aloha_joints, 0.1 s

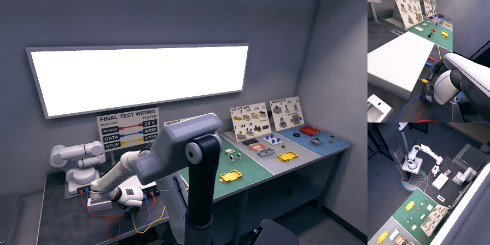R joints -12 16 121 -64 75 135, 525 -60 33, 24 -9 -97, -38 -93 0, 0, tips 24 53 154, 26 78 157, 9 64 89, -15 62 79, -32 59 72. Torso joints 483. Base. Camera -213 385 921, 59 -68 -42, -75 -66 2
[-0.215, 0.280, 2.105, -1.113, 1.309, 2.360, 0.00, 0.024, 0.053, 0.154, 0.026, 0.078, 0.157, 0.009, 0.064, 0.089, -0.015, 0.062, 0.079, -0.032, 0.059, 0.072, 0.483, 0.000, 0.000, 0.000]

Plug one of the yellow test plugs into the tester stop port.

[-0.212, 0.286, 2.096, -1.118, 1.308, 2.359, 0.00, 0.026, 0.061, 0.150, 0.027, 0.072, 0.154, 0.009, 0.064, 0.089, -0.015, 0.062, 0.079, -0.031, 0.059, 0.072, 0.483, 0.000, 0.000, 0.000]
